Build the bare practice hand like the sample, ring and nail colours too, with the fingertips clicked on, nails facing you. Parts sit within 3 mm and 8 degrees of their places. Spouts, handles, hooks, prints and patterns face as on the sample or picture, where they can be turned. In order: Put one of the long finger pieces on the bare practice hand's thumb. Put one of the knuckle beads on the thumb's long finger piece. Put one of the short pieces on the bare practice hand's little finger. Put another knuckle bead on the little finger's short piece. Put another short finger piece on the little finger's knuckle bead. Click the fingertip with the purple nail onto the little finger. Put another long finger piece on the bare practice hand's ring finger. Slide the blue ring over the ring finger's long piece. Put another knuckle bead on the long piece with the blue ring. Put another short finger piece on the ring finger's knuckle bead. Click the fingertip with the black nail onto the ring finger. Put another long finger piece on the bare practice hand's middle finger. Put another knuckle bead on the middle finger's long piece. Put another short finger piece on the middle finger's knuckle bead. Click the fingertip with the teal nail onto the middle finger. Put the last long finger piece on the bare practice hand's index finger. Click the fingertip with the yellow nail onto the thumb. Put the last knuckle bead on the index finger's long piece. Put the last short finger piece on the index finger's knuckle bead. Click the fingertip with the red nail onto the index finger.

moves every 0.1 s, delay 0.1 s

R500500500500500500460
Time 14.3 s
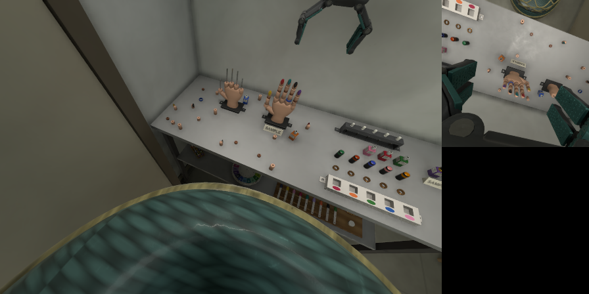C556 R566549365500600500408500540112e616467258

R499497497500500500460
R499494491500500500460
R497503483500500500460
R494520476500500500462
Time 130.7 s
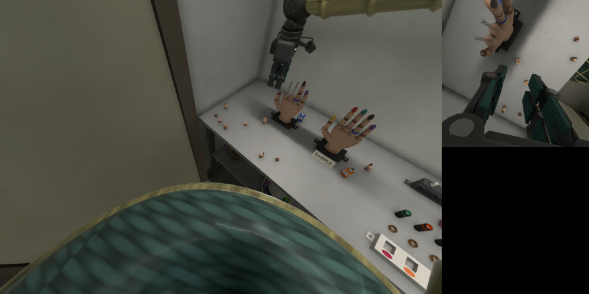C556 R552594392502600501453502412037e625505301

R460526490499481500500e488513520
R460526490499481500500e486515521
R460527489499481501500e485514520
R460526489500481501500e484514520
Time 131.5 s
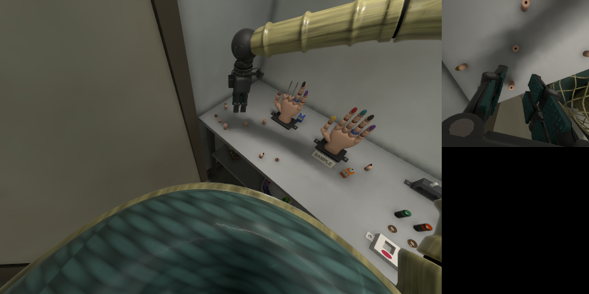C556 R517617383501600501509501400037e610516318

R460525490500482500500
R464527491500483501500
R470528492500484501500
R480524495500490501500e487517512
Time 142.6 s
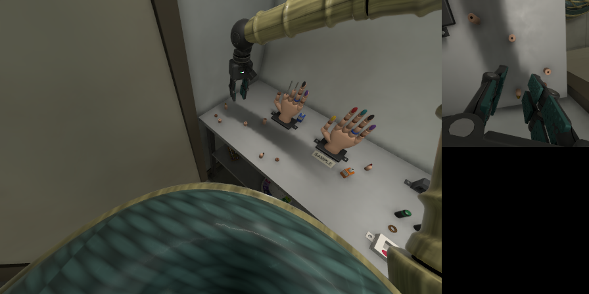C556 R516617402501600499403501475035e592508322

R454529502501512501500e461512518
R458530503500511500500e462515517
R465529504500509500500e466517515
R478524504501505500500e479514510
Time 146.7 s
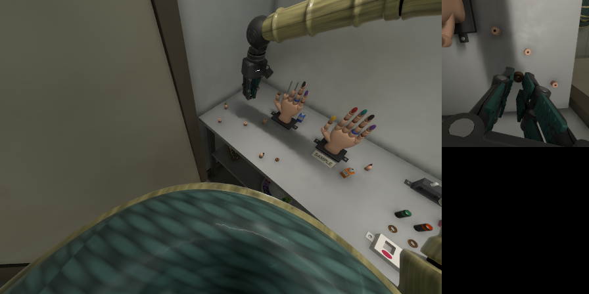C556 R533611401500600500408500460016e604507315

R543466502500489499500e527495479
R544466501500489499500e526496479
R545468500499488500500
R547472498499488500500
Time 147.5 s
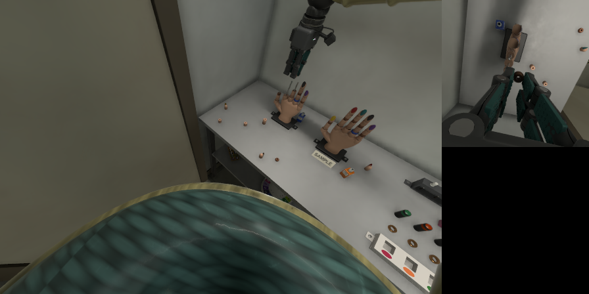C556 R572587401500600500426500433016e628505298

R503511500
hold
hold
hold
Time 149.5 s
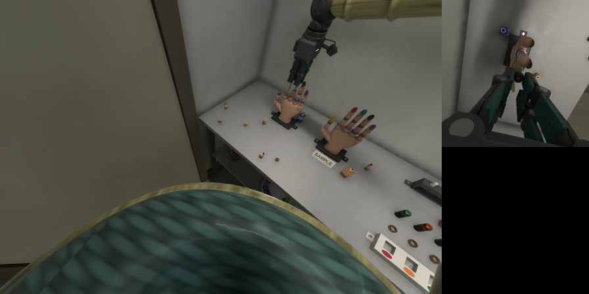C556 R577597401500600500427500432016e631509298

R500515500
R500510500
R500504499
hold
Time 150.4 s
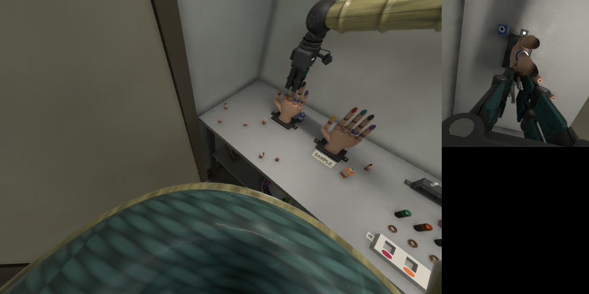C556 R577603401500600500427500432017e632512300

hold
R499498500
R499491500
R500482500
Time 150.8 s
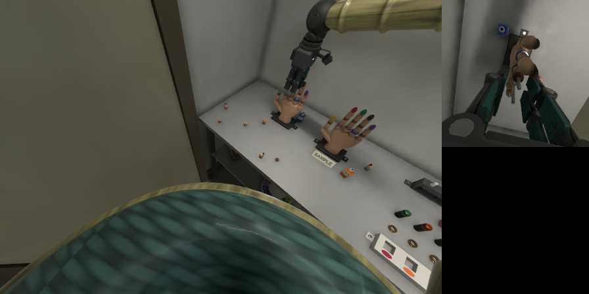C556 R577603401500600500427500432030e632512300

R500472500
R498467499e498489493
R488470495e496488494
R477478492500500500506e492487497
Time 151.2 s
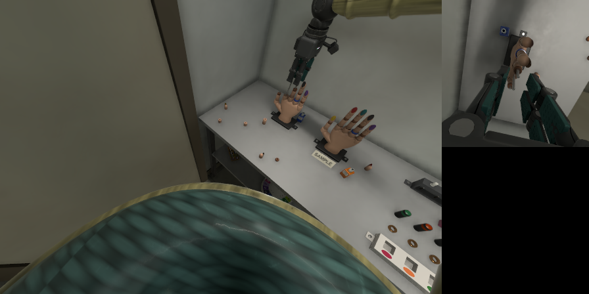C556 R576592401500600500427500432030e631508297

R464496491e486491506
R456514493e482497514
R455528496e480503519
R458533498e481507521
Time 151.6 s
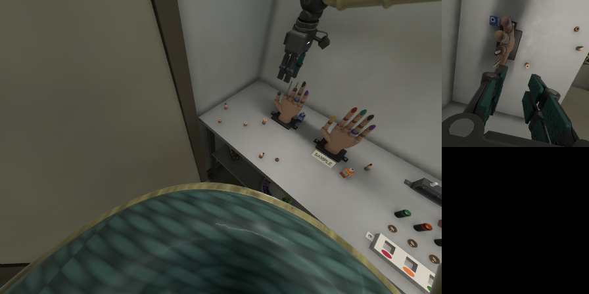C556 R562590398500600500427500432036e625504299

R462536497e482510522
R463539496e482511522
R464541496e481513522
R466541497e480514522
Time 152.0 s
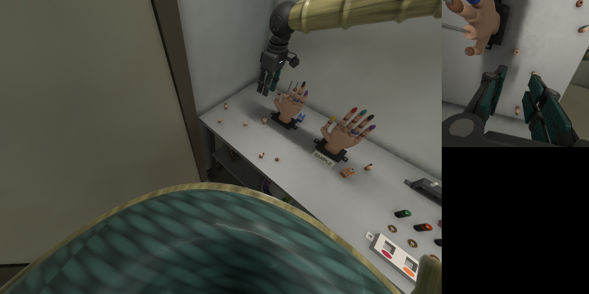C556 R545606396500600500427500432036e616508309

R466541497e479515522
R467541497e478516522
R471540498e480518521
R477536500e482518519
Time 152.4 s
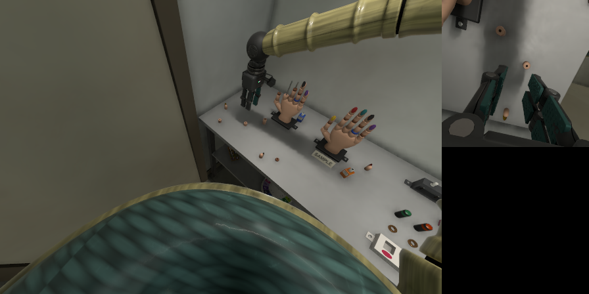C556 R530624395500600500427500432036e607514319

R486528501
R494519501
R498509500
hold
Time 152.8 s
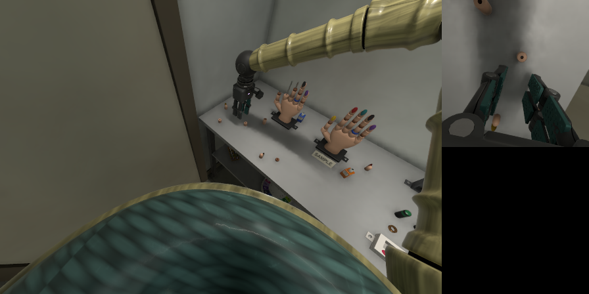C556 R524637395500600500427500432036e601520324

hold
hold
hold
R504504497
R507510493
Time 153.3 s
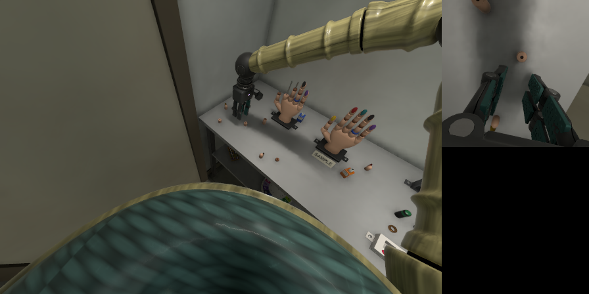C556 R523637395500600500427500432036e601520325

R509515490
R509517490e509507499
R507516493
R504513497
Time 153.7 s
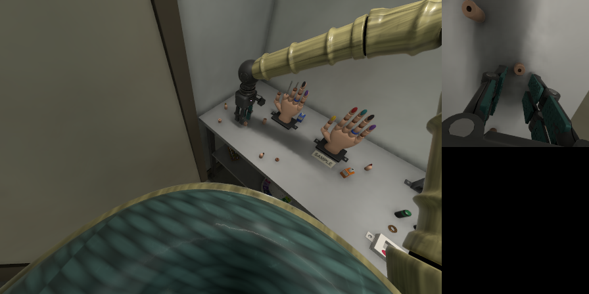C556 R527643391500600500427500432036e604522324

R501507499
hold
hold
hold
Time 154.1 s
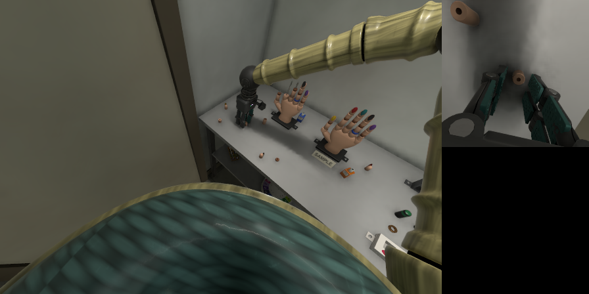C556 R528647390500600500427500432036e604523325

R500499500500501500464
hold
R500500500500500500500
hold
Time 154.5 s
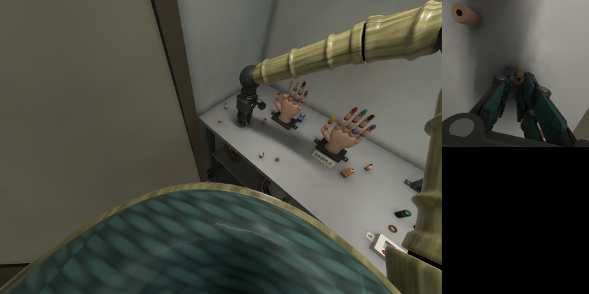C556 R528646390500600500426500432017e604523325

R499499500
R499492500
R501483500
R508472501e509488490
R515464502e515485485
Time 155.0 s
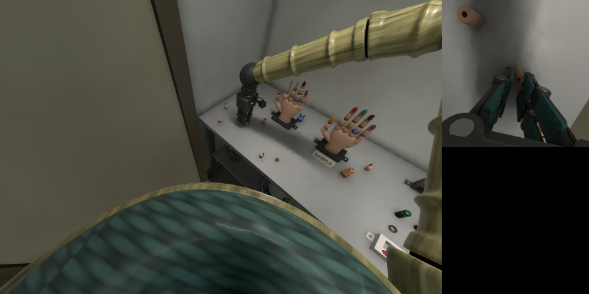C556 R528643390500600500427500432016e604521323

R523459504e519484481
R528459505e521485479
R531459506e520486479
R532459507e519486479
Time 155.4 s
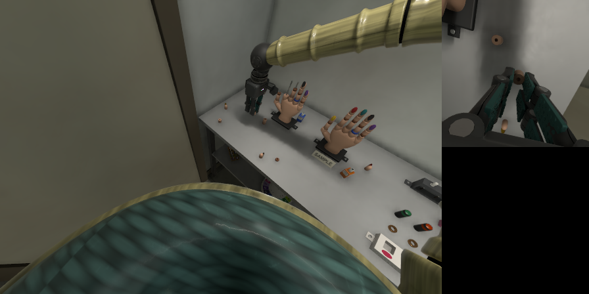C556 R537626392500600501427500432016e613514315

R532458507e518487479
R532458506e516488480
R532458506e515488480
R533458507e513489482
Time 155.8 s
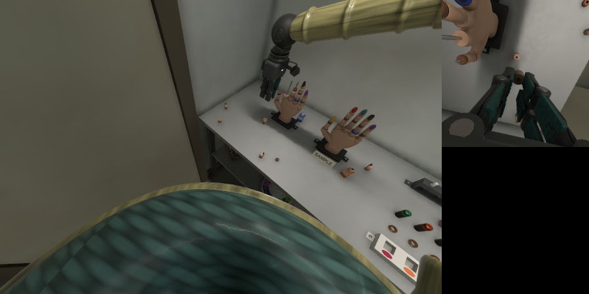C556 R550610395500600500427500432016e621508306

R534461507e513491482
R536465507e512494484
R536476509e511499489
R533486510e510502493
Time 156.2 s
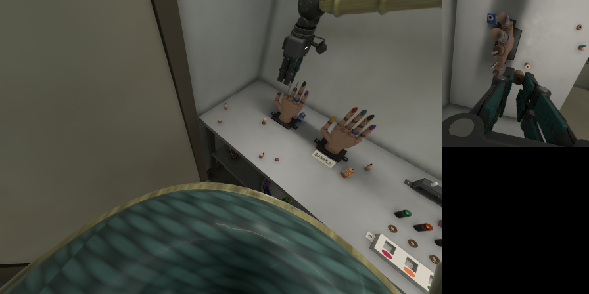C556 R567591398500600500427500432016e627504298

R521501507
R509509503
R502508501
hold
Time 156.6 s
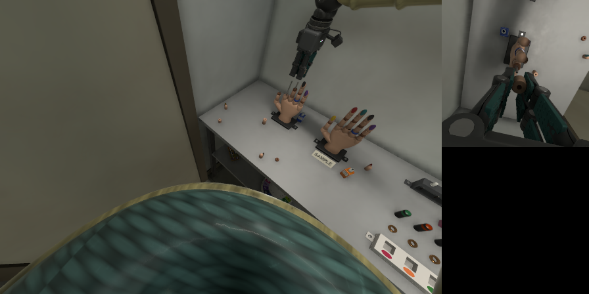C556 R576590401500600500427500432015e630506297

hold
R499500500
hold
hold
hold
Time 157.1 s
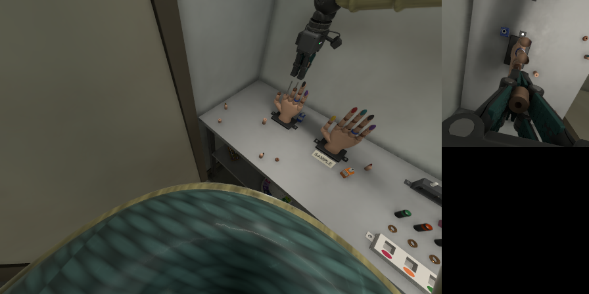C556 R576590401500600500427500432000e630506297

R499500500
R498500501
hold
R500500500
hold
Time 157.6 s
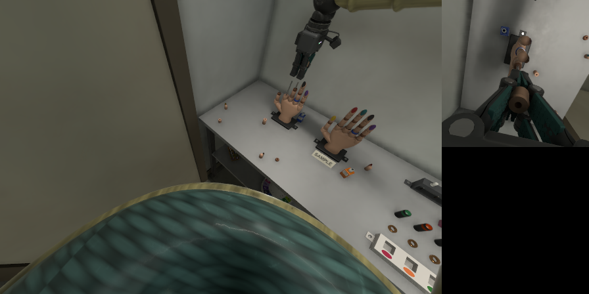C556 R576590401500600500427500432000e630506297

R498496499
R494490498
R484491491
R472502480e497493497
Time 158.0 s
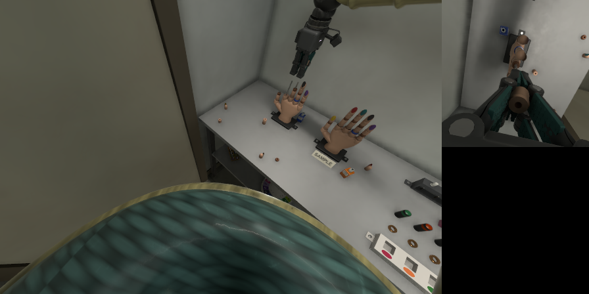C556 R574588400500600500426500432000e629505297

R469518473e500497497
R475533471e502501499
R483543472e505506501
R489548474e506511503
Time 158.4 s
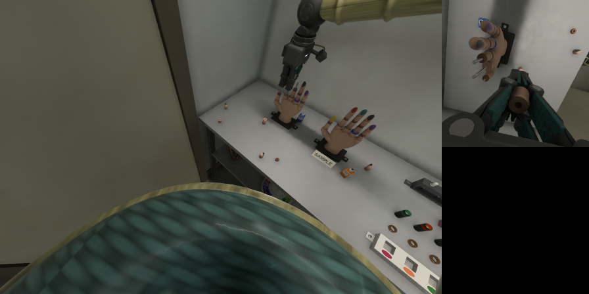C556 R563598389501600501427501432000e629503296

R494550478e506514505
R497552480e506516507
R499552483e505517509
R500553485e503519511
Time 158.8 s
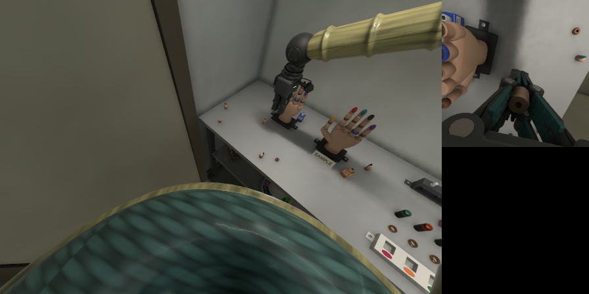C556 R560620380500600500427500432000e631509298

R501551487e502519512
R502547491e501519512
R501537494e500517511
R500525497
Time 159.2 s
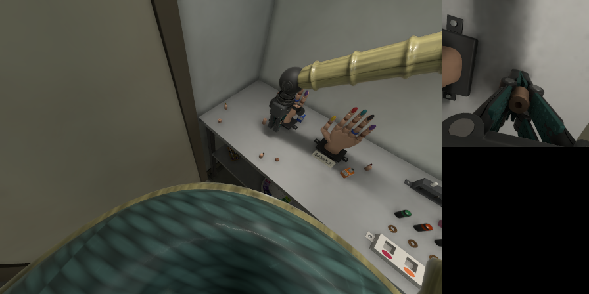C556 R561642375500600500427500432000e632517303

R500514499
R500505500
hold
hold
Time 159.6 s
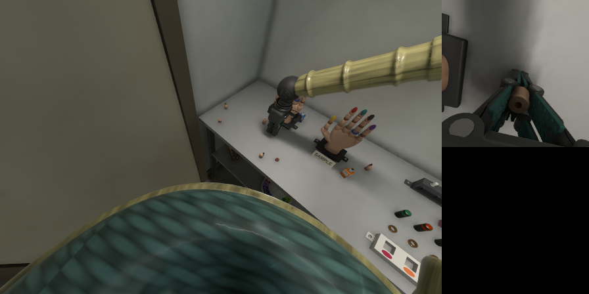C556 R561647374500600500427500432000e631520305

hold
hold
hold
R501499500
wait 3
R499500500500500500517
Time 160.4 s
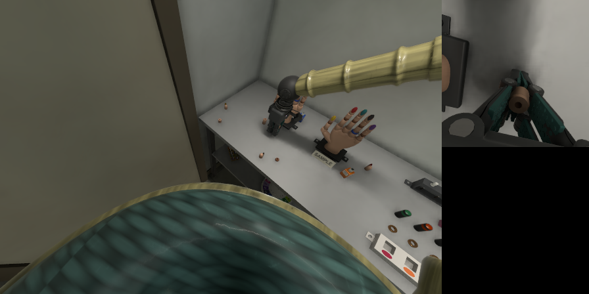C556 R562647374500600500427500432000e632520305

hold
hold
hold
hold
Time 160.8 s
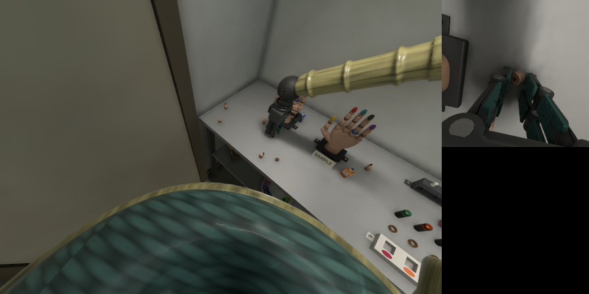C556 R561647374500600500427500432023e632520305

hold
R500500500500500500513
hold
hold
hold
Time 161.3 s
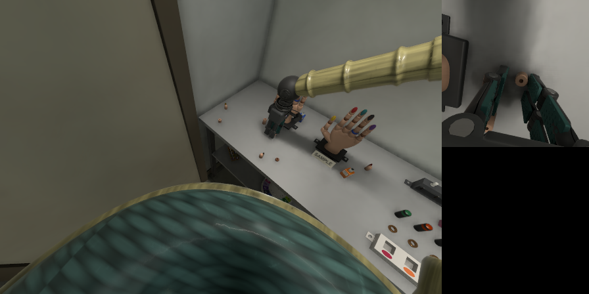C556 R561647374500600500427500432037e632520305

hold
hold
R496500497
R494500494
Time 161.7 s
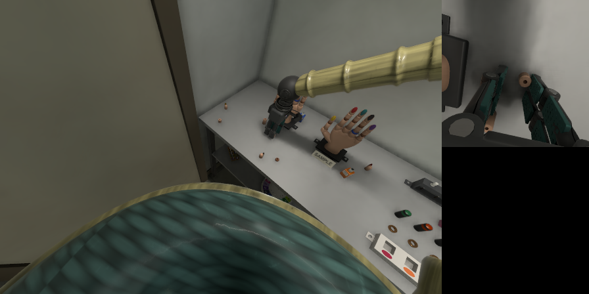C556 R561647374500600500427500432037e632520305

R495499495
hold
hold
R500500500500500500464
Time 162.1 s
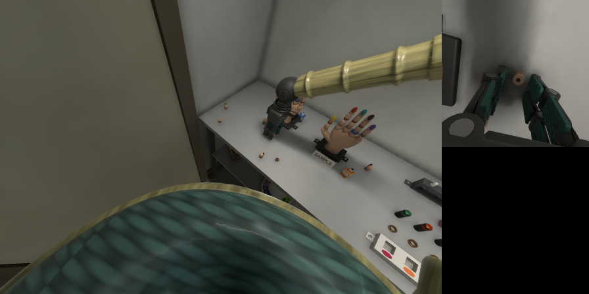C556 R560647373500600500427500432037e631519305

hold
hold
hold
R500499500
